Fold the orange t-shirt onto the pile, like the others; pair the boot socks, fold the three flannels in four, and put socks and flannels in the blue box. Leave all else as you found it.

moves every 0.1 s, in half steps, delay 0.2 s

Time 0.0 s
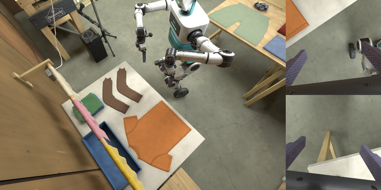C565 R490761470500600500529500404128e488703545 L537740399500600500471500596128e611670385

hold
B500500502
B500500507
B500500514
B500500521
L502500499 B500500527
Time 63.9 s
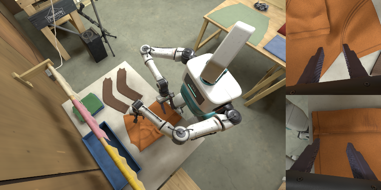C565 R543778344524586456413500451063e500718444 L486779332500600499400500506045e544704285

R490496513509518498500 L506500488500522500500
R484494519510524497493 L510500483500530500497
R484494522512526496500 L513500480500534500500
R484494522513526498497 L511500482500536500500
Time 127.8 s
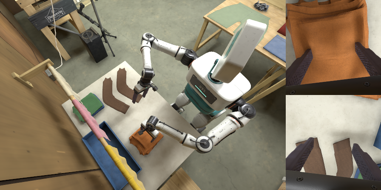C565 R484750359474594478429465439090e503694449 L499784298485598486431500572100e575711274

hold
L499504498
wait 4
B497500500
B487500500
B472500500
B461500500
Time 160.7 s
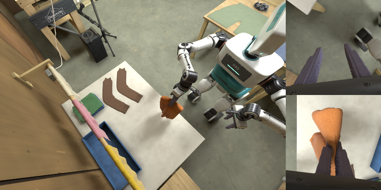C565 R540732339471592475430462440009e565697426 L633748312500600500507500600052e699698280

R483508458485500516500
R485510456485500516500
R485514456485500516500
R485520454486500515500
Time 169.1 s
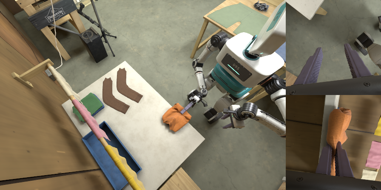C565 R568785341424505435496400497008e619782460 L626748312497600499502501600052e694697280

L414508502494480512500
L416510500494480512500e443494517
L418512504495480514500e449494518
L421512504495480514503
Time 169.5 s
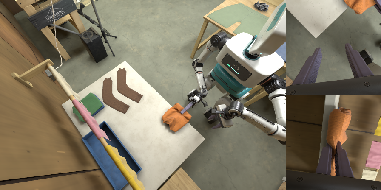C565 R568785341424505435496400497008e619782460 L607749312491599494487504599056e679697283

L424512505496482511500
L425514506496482511500
L428516507494480512500
L430518507494480512503
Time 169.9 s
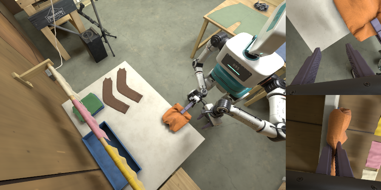C565 R568785341424505435496400497008e619782460 L590752313485598489472506596059e667697288

L432518509495480514500
L433518510497480512500
L434518512496482511500
L434520515497486510500
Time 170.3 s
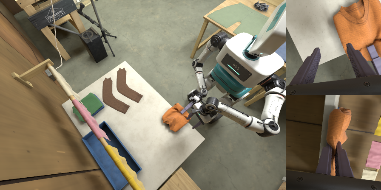C565 R568785341424505435496400497008e619782460 L574756314479596483457507590062e656698294

L433526517498488511500e459506538
L433530517498486511500
L436530518500486510500
L442532516500488510500
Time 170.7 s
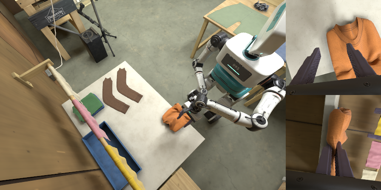C565 R568785341424505435496400497008e619783460 L561760317475594479447505585062e646700302

L456536511498488511500
L469534505497488510500
L482534499499492506500
L489534496
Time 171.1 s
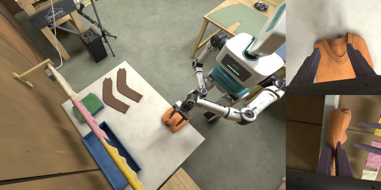C565 R568785341424505435496400497008e619783460 L547768321470592475437501578062e638705312

L494534495
L495532496
L498530497
L498526497
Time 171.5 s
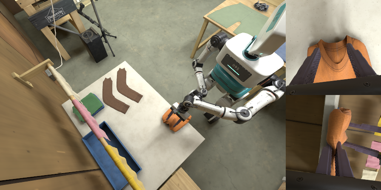C565 R568785341424505435496400497008e619783460 L544775320469591473435500576062e636709314

L499518498
L500512500
hold
hold
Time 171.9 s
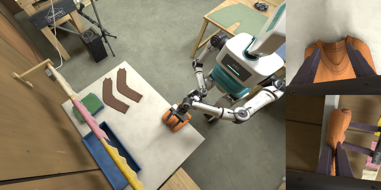C565 R568785341424505435496400497008e619783460 L544781320469591473435500576062e636712315

L500500500
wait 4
L499502498
L499504498
L497506500
L497506500
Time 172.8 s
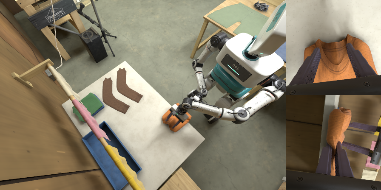C565 R568785341424505435496400497008e619783460 L544782320469591473435500576062e636713315

hold
L499504498
hold
hold
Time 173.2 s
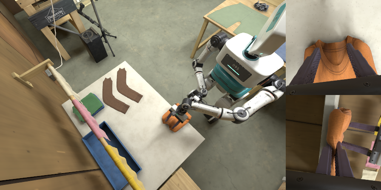C565 R568785341424505435496400497008e619783460 L543783319469591473435500576062e635713315

L500502500
L500504500
hold
L499502498
L499502498
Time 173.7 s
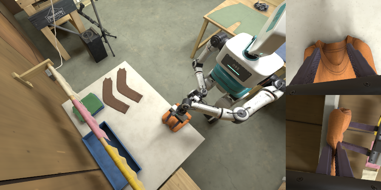C565 R568785341424505435496400497008e619783460 L543783319469591473435500576062e635714315

hold
hold
L500502500
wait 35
L499502498500500500507
hold
hold
hold
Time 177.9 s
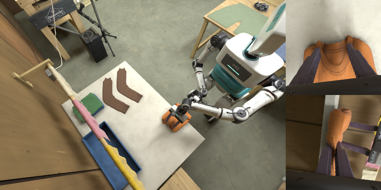C565 R568785341424505435496400497008e619783460 L543784319469591473435500576062e635714315

L500502500500500500507
hold
L499500498500500500507
hold
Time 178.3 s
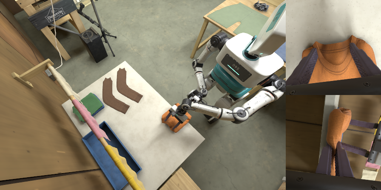C565 R568785341424505435496400497008e619783460 L543784319469591473435500576075e635714315

L497500500500500500507
hold
L497500500500500500506
hold
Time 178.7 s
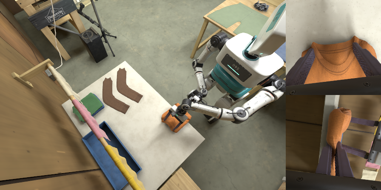C565 R568785341424505435496400497008e619783460 L543784319469591473435500576089e635714315

L499502498500500500507
hold
L499500498
hold
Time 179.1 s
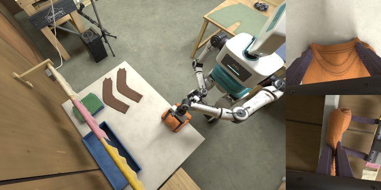C565 R568785341424505435496400497008e619783460 L542784319469591473435500576102e635714316

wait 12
L500496500
L500488500
L501474502
L504466502500500500497
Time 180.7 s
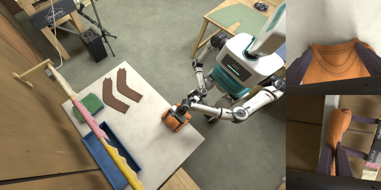C565 R568785341424505435496400497008e619783460 L542784318469591473435500576102e635714316

L506462505498502501500
L510466503495506504496
L517468500495510506500e522476466
L525468494496510508500
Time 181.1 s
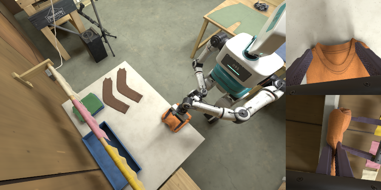C565 R568785341424505435496400497008e619783460 L543777319469591473435500576099e636711314

L537470490494512509500
L546472485494512509495
L555474484493512508500
L560476480493512508500
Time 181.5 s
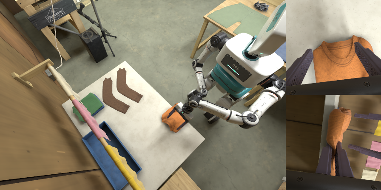C565 R568785341424505435496400497008e619783460 L549770318461588472442500581098e643706305

L560480480495510506500
L556484481496508505497
L541488485498506504500
L526494491498504501500
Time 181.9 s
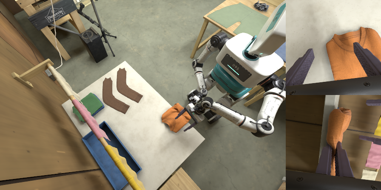C565 R568785341424505435496400497008e619783460 L561764314453583472449500586093e657704293

L510498497
hold
L500500500500500500500
hold
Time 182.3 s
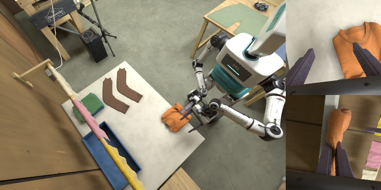C565 R568785341424505435496400497008e619783460 L568762312450582472452500588090e664704289

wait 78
R500500500500500500510
R500502500500500500526e507494500 L502500499497502500500
R501504502e513496500 L503500498494504499500
R501506502500500500540e516500501 L506502498494506499500
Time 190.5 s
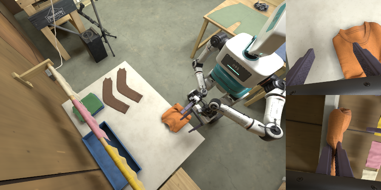C565 R568785341424505435496400497008e619783460 L568762312450582472452500588090e664704289

R501506502500500500540e516504501 L509502498494506499500
R501504502500500500540e516502501 L512498499493508500500
R502502503500500500529e511502502 L514498499492508499500
R505502504500498500511e505502506 L516500501492508499500
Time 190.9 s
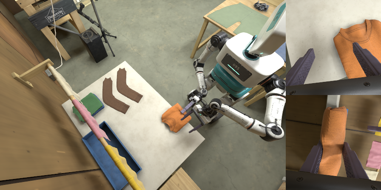C565 R568786341424505435496400497051e622783461 L569763311449581471455504589090e665703288

R512502516500496500500 L522502503488510501500
R520500530500494500500 L529500506485514504500
R528500541502492499500 L536498508484516505500
R530502547502492499503 L538500511485516504500
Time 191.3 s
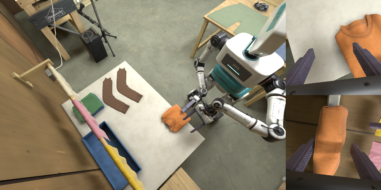C565 R569787343425505434496400497082e624783463 L573763312447579468462511592090e668703287

R527500542500494500500 L537500513485516504500
R519500536502494503500 L532502513485516504500e521496492
R509500526511494512500e487488532 L528502514482516503500
R502500516521496522500e478498521 L522502516481514502500
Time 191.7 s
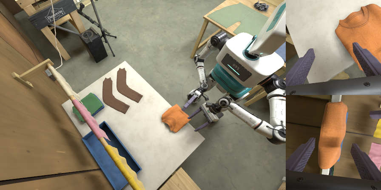C565 R575787352429507430495400495085e625781475 L580762314441574467471519594090e674703284

R498500511526496525500 L520504513482514499500
R498498511526496528500 L520502513482514499500
R498500511526496528500 L520504513480514500500e496494501
R498500511525496526500 L518506514480514500500
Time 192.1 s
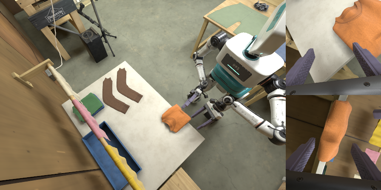C565 R576787357431507428509402482085e622779481 L586763317435567464483533593090e676704284

R497498510525496526500 L517506512480514500500
R497500510526496525500 L518510514482514499500
R496498508526496525500e478496511 L517508512482514499500
R498498507526494528500e476496511 L516508511480514500500
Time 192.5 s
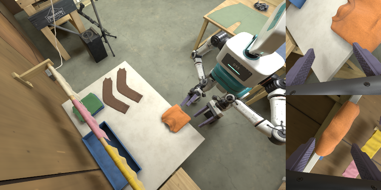C565 R576786359432506427530411464085e619777484 L590764320431561461493547588090e675703284

R498500507525494526500 L513508510480514500500
R496498508525496526500 L513508510480514500500
R498498507525496526500 L513508510480514500500
R496500505525496526500 L512508509482514499500
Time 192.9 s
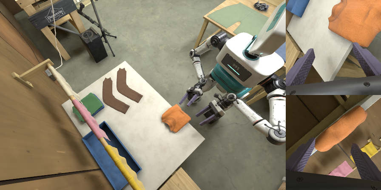C565 R576786361433507426546426451085e615776486 L593766322428557461501558581090e673705284

R496502505526496528500 L510510510483512500500
R496500505526496528500e480492503 L509510508481510502500e479508508
R495500506525496526500 L507510510481506502500e468510514
R494500505525496526500 L506510511481506502500
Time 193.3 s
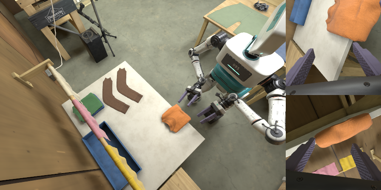C565 R575786362434508425563451440085e612774487 L596767325423550461510571570090e672707285

R495500504526498528500 L506514511481506502500
R496500505524498529500 L506514511482504503500e478538514
R496500505524496529500 L505514514482504503500e482548516
R496500505526496528500 L504514515481504502500e488552514
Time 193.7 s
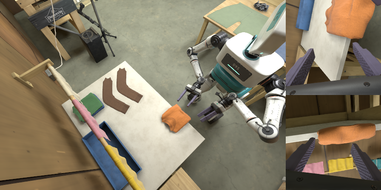C565 R574786364434509425572477434085e608773488 L598770327420543458513580558090e665710288

R495500504525498526500 L502514513481506502500e495550514
R495500504523498528500 L501516514482506503500e496550515
R496500505524496529500 L501516514482506503500e498546514
R496500505526496528500 L500516513482506503500e502546516
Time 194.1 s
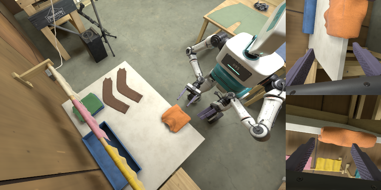C565 R573786365434509425575506434085e605771489 L598773330418535455513588546090e662721291

R497498502525498526500 L498516511481504502500e504546515
R497500502525498526500 L498514511480504503500e505544514
R498502504526496528500 L497514512482506503500e507538512
R498500504524496529500 L496514511482506503500e510534510
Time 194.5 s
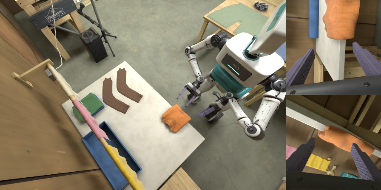C565 R572786366434509425573531439085e602770489 L598776333416528454513593535090e662731294

R498500501524496529500 L496512508484504502500e507528510
R498500501523498528503 L496512508486504501500e506524511
R498500501523498528500 L494512509490502503500e501522512
R498500501523498528504 L495510506492500503503e502524513
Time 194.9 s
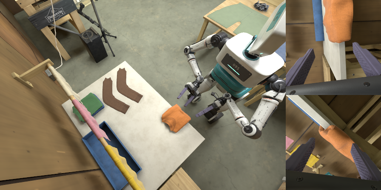C565 R572786366434508425565557449085e600768489 L598779335414520454512597521090e664739297

R498500501523498528500 L495510506494498502500e504524512
R498500501523498528500 L495510506494498502500e504522512
R497500500523498528500 L493510508495498504500e505522514
R497500500523498528503 L493510508495498504500e507524512
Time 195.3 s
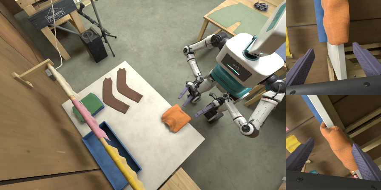C565 R571786366434508425551577463089e598768489 L596782336413515453510599513090e665744300

R499500498522496526500 L495508506494498502500e506520511
R499500498522496526500 L495508506494500502500e504518512
R497500500523498528500 L493508508495500504500e504518512
R497500500521498529503 L492508506495498504503e507520512
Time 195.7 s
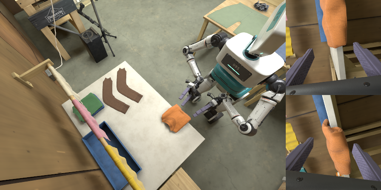C565 R571786366434507426533592479092e596767488 L595784338414511451508599509093e666749303

R499500498519498526500 L494508505496498501500e508518511
R500500500518498521500 L495506504496500501500e507516510
R500500500512498513500 L495504504497500502500e509514506
R499500498506500508500 Le511512504
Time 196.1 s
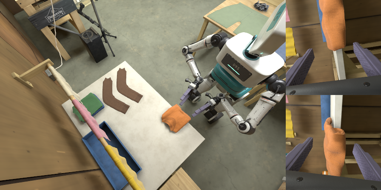C565 R570786366434505425511599497095e595766487 L593786339414507449506600504093e667753306

R500500500504500505500
R500500500
hold
hold
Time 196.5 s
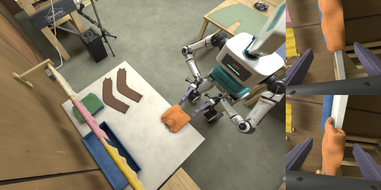C565 R570786366434505425503600503095e594766487 L593786340414506449505600503096e669756306

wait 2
R496502495 L493502498
R492504489 L484504495e508508504
R480506477499498498500 L470506490e512512503
R473506468499496498500 L461510484
